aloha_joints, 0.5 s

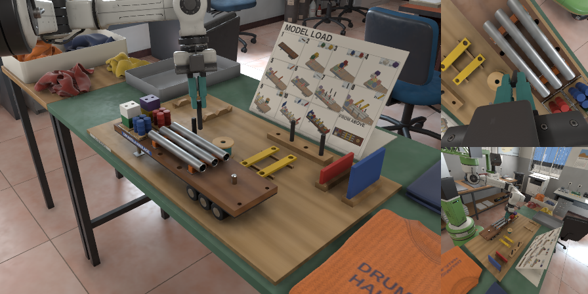R joints -48 77 90 102 -92 -90 84, 728 -79 186, -20 -18 -96, -66 75 -1, 11. Torso joints 446. Base. Camera -16 -607 606, 73 46 -51, 52 -85 -2
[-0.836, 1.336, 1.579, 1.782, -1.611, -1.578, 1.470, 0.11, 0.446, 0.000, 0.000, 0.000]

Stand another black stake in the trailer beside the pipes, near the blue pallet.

[-1.056, 1.337, 1.637, 2.046, -1.611, -1.636, 1.643, 0.00, 0.446, 0.000, 0.000, 0.000]
